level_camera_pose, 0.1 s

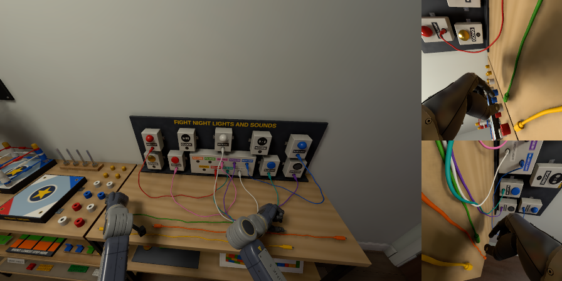R 267 582 313, 80 59 -11, 20 -8 98, 7, tips 15 31 125, 16 63 125, 6 44 74, -10 40 66, -22 39 60. L -423 583 377, -80 59 11, -8 8 -99, 8, tips 16 -30 125, 16 -63 125, 6 -44 74, -10 -40 66, -21 -39 60. Base. Camera 627, 0 54 84, 100 0 0
R567646328580559489520492598007t500500500i500500500m500500500r500500500l500500500 L394646344420559511492508401008t500500500i500500500m500500500r500500500l500500500 B500500500

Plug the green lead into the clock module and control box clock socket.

R567647328580559489520492598008i499500500m499500500 L394647344420559511492508401008i500499500m500500499r500499499
